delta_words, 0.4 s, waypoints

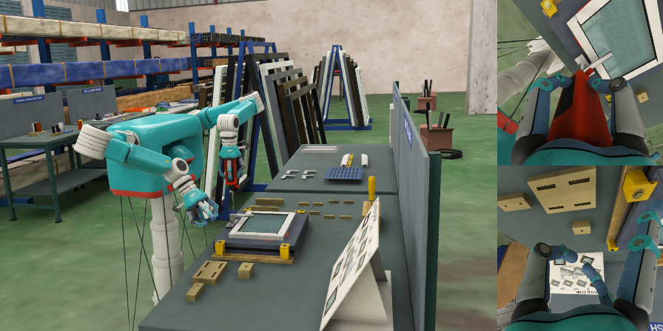R -159 539 1516, 51 82 -24, 82 -39 41, 14, tips 0 -14 111, 96 0 109, 0 13 111, -96 0 109. L -93 459 1834, 0 100 0, 100 0 -9, 35, tips 0 23 122, 24 0 122, 0 -25 122, -24 0 122. Base. Camera 712, -1 22 97, 100 5 0

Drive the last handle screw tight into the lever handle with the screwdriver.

R away 1 tipaway 0 close 1t500500500i502500498m500501500r500500500 L down 20 near 1 tipaway 0 close 15t500469479i458498468m500543467r542498468 B500500500
